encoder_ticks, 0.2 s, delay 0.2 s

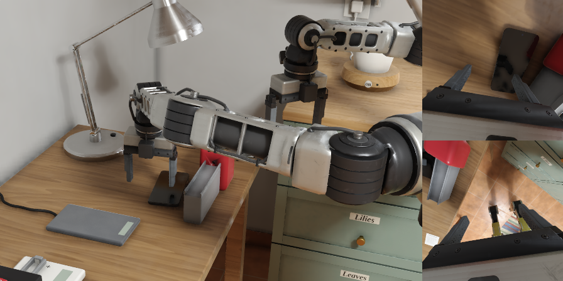R joints 101 1 -85 83 -79 97 -97, 397 72 204, 0 0 -100, 0 -100 0, 110. L joints 90 32 -109 46 104 -75 -25, 597 318 36, 3 -2 -100, -61 -79 0, 90. Torso joints 321. Camera -546 800 739, 79 -44 -44, -47 -88 4
3200,2062,1085,2991,1144,3150,943,110,3071,2413,811,2575,3231,1198,1762,90,321

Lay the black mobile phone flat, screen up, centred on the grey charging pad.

3201,2062,1086,2991,1145,3150,943,110,3085,2416,801,2676,3217,1214,1879,90,321
